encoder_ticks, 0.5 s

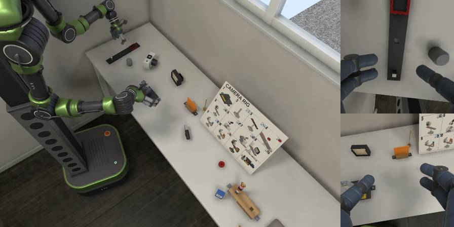R joints 23 -19 121 59 -88 43, 474 -219 1088, 75 14 -64, 18 -98 0, 69, tips 0 -44 146, 12 42 147, -12 42 147. L joints 37 6 81 39 -99 75, 442 403 921, 0 -1 -100, 34 -94 1, 53, tips 0 35 133, 12 -34 134, -12 -35 134. Torso joints 826. Base. Camera 286 -951 2124, 19 49 -85, 93 -36 0
2308,1832,3419,2723,1048,2537,69,0,-44,146,12,42,147,-12,42,147,2463,2120,2968,2489,925,2906,53,0,35,133,12,-34,134,-12,-35,134,826,0,0,2048

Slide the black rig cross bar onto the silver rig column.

2309,1832,3420,2723,1048,2536,70,0,-44,145,12,43,147,-12,43,147,2463,2159,2850,2485,992,2855,53,0,36,133,12,-35,134,-12,-35,134,826,0,0,2048
